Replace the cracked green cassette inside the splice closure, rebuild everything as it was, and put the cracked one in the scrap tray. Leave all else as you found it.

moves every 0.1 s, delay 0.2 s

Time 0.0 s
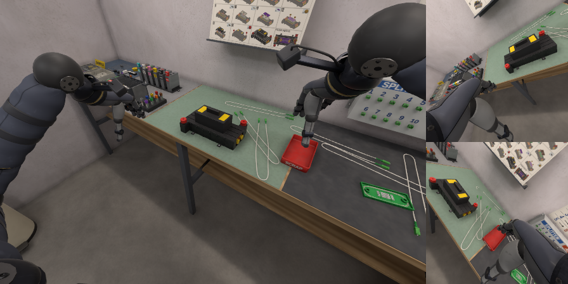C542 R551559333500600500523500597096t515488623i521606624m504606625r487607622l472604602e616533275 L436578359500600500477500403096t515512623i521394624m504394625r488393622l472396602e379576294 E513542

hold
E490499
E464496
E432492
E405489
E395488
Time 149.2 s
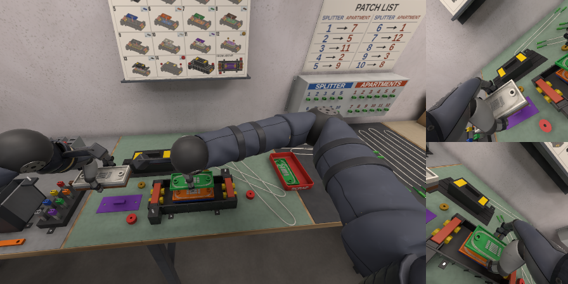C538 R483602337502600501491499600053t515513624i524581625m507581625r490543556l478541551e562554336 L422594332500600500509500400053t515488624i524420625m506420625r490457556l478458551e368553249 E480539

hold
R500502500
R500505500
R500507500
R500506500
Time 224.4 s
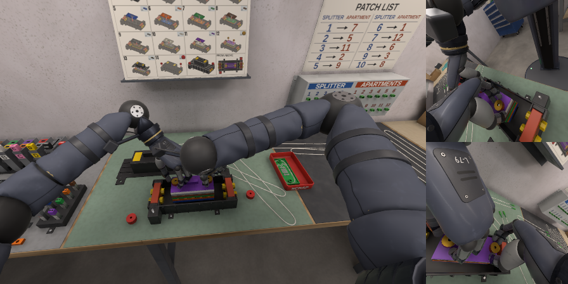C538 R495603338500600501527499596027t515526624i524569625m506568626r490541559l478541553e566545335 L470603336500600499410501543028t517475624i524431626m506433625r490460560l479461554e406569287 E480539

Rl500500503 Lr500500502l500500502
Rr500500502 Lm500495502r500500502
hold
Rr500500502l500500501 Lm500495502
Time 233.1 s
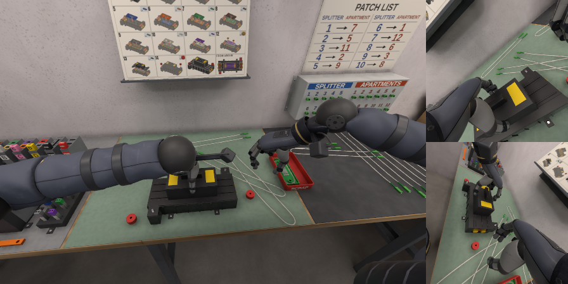C538 R538593340500600500412500547042t515519624i523576625m506575626r491541566l479539560e626553286 L483602338500600500508500400066t515494625i523413625m506413625r490456556l478458551e407556290 E480539

R486542498 Lt500502500i499498500m500498500
R487541497 Lt500503500i500497500m500497500
R491532497 L499498500t500503500i500496500m500496500
R495517498 L499487499t500506500i500494500m500494500r500502503l501502503
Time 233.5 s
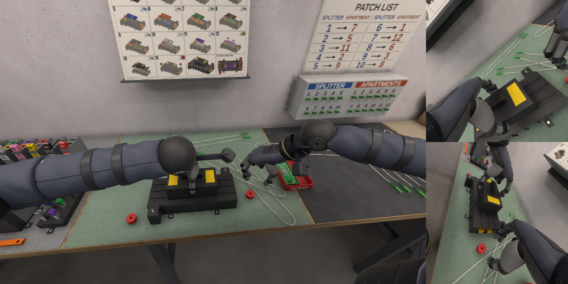C538 R532607339500600500412500547042t515519624i523576625m506575626r491541566l479539560e624553290 L483602338500600500508500400071t515497624i523411625m506411625r490456556l478458551e407556290 E480539

L497475498t500496500i501505500m500505500r500503510l501503508
R500500500 L483471492500497500500t500488500i501512500m500512500
L467475485500493500500t500489500e474485485
L455489479500491500500t500489500i500511500m500512500l500500502e465493478
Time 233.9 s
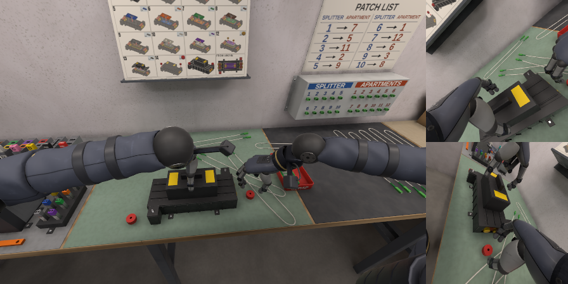C538 R530614338500600500412500547042t515519624i523576625m506575626r491541566l479539560e623554292 L482595337500600500509500400074t515498625i524410625m506410625r490459562l479461556e407553289 E480539

R499499499500499499500 L449502477500490500500t500491500i500505500m500505500e460502472
L447508476499489500500t500497500i500505500m500505500e460506468
R500499500500500500500 L448510476499489500500t500497500e463505465
L451515477499490500500
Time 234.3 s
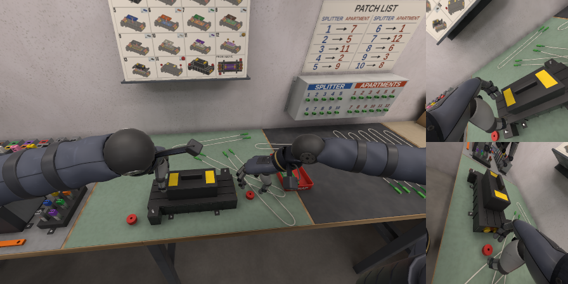C538 R531614338500600500411500546042t515519624i523576625m506575626r491541566l479539560e623554293 L462592328500600501523501403047t515485625i524423625m506423625r490459566l478461560e393551280 E480539

R500500500 L456522480500491500500t501487498i499506499m500506498r500500498l501500498
L469532486500493501500t500497500i499502500m500501500r500501500l501500500
L482538492499496501500t500501500i500499500m500499500
L492535497t499505501r500500501l500500501
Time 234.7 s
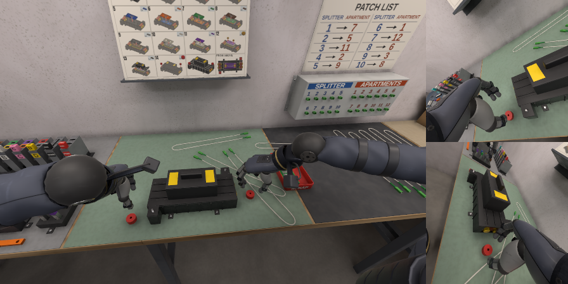C538 R531613339500600500411500546042t515519624i523576625m506575626r491541566l479539560e623554293 L441599319500600501537501407036t515478624i524427625m506427624r490459565l479461559e377555264 E480539

L498527499e499512496
L500514499e500504499
hold
L500500500
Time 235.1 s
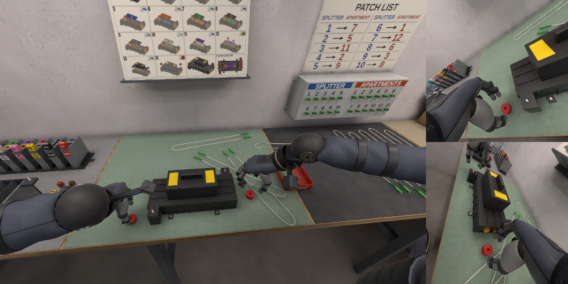C538 R531614338500600500411500546042t515519624i523576625m506575626r491541566l479539560e623554293 L438614317500600500539500408042t515482625i524425625m506425625r490460566l479461560e374563259 E480539

hold
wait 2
R500507500 L500508500
R500515499 L500516501
R500517499 L500517501
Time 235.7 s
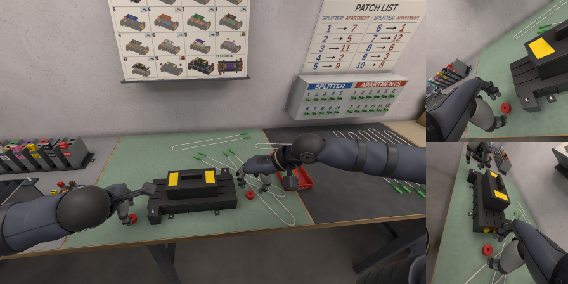C538 R531614339500600500411500546042t515519624i523576625m506575626r491541566l479539560e623554293 L438614317500600500539500408042t515482625i524425625m506425625r490460566l479461560e374563259 E480539

R500514500t500505500i500497500m500495500 L500513500t500494499i500504500m500504500
R501511500t500513500i500489500m500488500 L500511499t500487499i500512500m500511500
R501510499i500489500m500488500 L500510500t500488500m500511500
R500506500t500504500i500490500m500494499 L500506500t500498500i499500500m500501500
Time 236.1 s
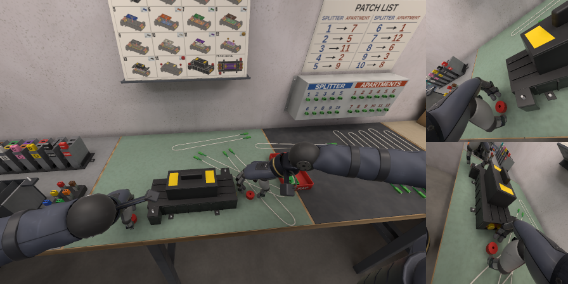C538 R531621338500600500411500546038t515521624i523574625m506573626r491541566l479539560e622555294 L438621317500600500539500408038t515479624i524427625m506427625r490460566l479461560e375567259 E480539

Rt500498500 Lt501493498i499502499m500502499r500500498l500500499
Rt501506498i500499499m500497498l500500499 Lt501486496i499504498m500505498r500500497l501500497
Rt502514496i499497498m500493498r499500497l500500497 L500501500t502482495i499510498m500509497
Rt502512497i499499499m500495499 Lm500509497r500500497l501499497
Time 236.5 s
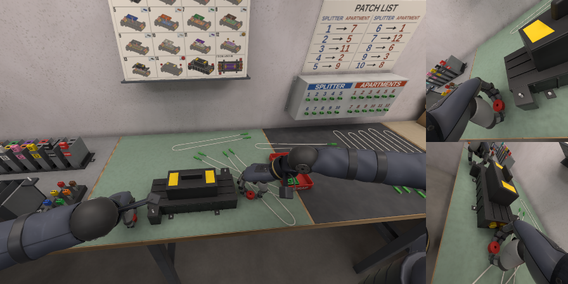C538 R531623338500600500411500546023t514526624i524564626m506565625r491541566l479539560e622555294 L438623318500600500539500408022t515470624i523433625m506433625r490460565l479461559e375568259 E480539

Rt501512497i499496499m499494498 Lt501488497i500506499r500500497l501500497
Rr500500497l501501498 Lt500491498i500504499m499507498
Rt500512497i500494499l501501498 Lm499506498r500500497l500500498
Rm500493498r500500497l501501498 L500500500l500500498
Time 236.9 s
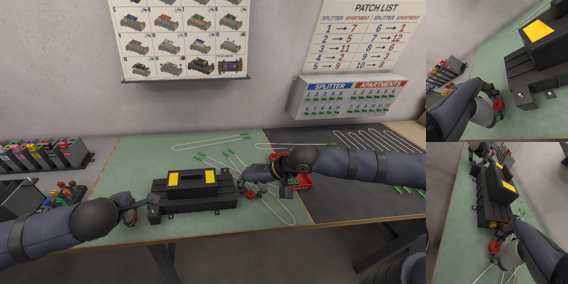C538 R531623338500600500411500546021t515529624i523566625m506564625r490540563l479540557e622555294 L438623318500600500539500408019t515469624i524435625m507434625r490460561l479461555e375568259 E480539

Rr500501497l500500498 Lr500499497
R500498500t501513497l500500498 L500498500l500499498
R500485500m500493497r500501497l500500498 L500488500
R499469500t500514496i499494498l500501498 L500475500t501488497i499505499m500507498r499499498e497485501
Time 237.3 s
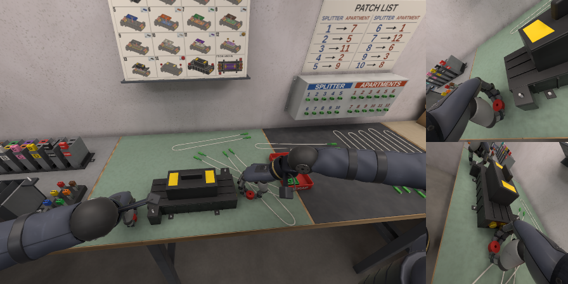C538 R531623338500600500411500546020t515529624i524565625m506564625r490541559l479541554e622555294 L438623318500600500539500408020t515469624i524436625m506434625r491460558l479461553e375568259 E480539

R498457501500497500500m500492497r500501498 L500464499501499500500e497478502
R495454504500492500500l500501499 L502459499501498500500r499499499l500499499
R486465513500480500500t501516495r500501499 L514463500500493500500
R476480522500467500500t501517495i499493498m499491496r500501499l500500499e474484540 L528472502499487500500e527487539
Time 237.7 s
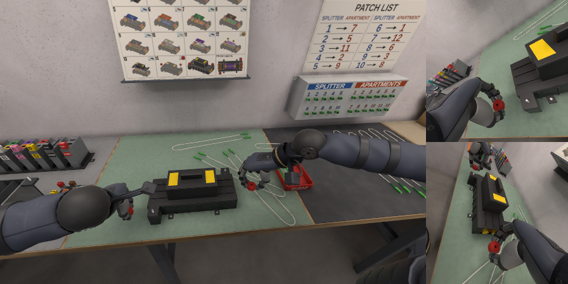C538 R530606339500600500409500541020t515529624i524565625m506564625r490542557l478542552e622553294 L438609318500600501540501408020t515469624i523436625m506434625r490459556l479459551e375560260 E480539

R472493528499461500500 L537487503499482500500t501487496i499506498m500508497r500498499l500499500e538484547
R472499529500460500500 L538499502500481500500t501485495i499507498m500509497
R472502525500461500500 L527509500500487500500t501483495i499508498m500510497
R474502521501465500500e472500524 L513514499500494500500e517481514
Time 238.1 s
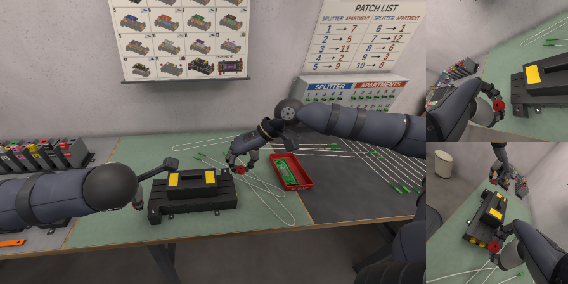C539 R519602350501600500401501488020t515530624i524565625m506564625r490543556l478542551e607548313 L453602317500600501561500421019t515469624i523436625m506434625r490457556l478458551e389556277 E480539

R481508514501475501500e465505525 L502510500e505476505
R490514508500486500500 Lt501485495i499506498m499509496e501490500
R497511504500495500500 Lt501487496i499505498m499508497
Lt500489497i499504499m500507498
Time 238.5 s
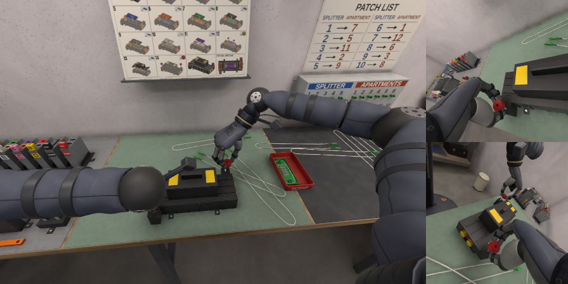C538 R511603357500600500412500453020t515530624i524565625m506564625r490543556l478542551e595548324 L456605318500600501565501424019t515469624i523436625m507434625r490457556l478458551e394550281 E480539

hold
R500500499
Lm500507497
L500500500
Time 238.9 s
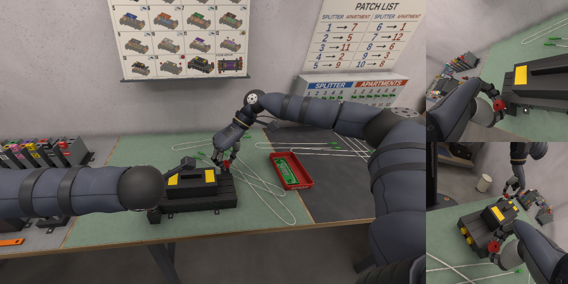C538 R510605357500600500413500451020t515530624i524565625m506564625r490543556l478542551e592549325 L456605318500600500565500424020t515469624i523436625m507434626r490457556l478458551e394549281 E480539

hold
hold
R499504500 L501504499e501499501
R499508500500499500500 L501508499500499500500e502497502
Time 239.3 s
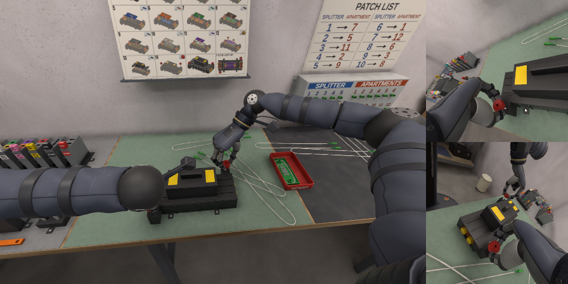C538 R510605357500600500413500451020t515530624i524565625m506564625r490543556l478542551e592549325 L456605318500600500565500424020t515469624i523436625m507434625r490457556l478458551e394550281 E480539

R499509500 L501510500e502496502
R500508500 L501509500e501496501
R500505500 L500505500e502497501
Rt500516495
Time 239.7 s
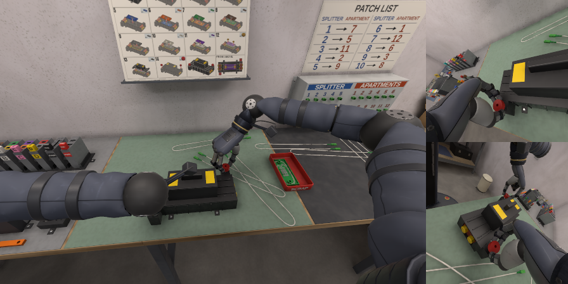C538 R510609357500600500413500450020t515530624i524565625m506564625r490543556l478542551e591551326 L456609318500600500566500424020t515469624i523436625m507434625r490457556l478458551e395550282 E480539

Lt501487496i500505498m499508497
hold
Lt501486495i499506498
Lt501484495m500509497
Lt501483494i499507498
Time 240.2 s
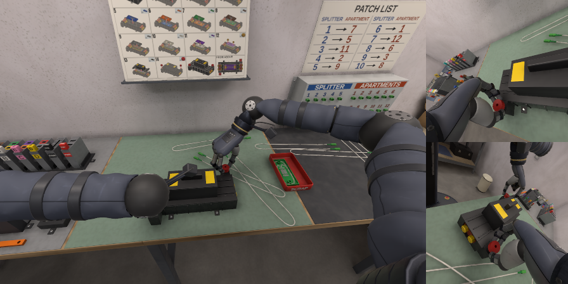C538 R510610357500600500413500450020t515530624i524565625m506564625r490543556l478542551e591551326 L456610318500600501566501424019t515469624i523436625m506434625r490457556l478458551e395549282 E480539

R501500499500502499500 L499500499499502500500
R501500499500503500500 L499500499499503500500
R501500499500501500500 L499500500500501500500
R501500499500502500500 L499500500500502500500e498493498
R501500500500520499500 L499500500500520500500e485489487
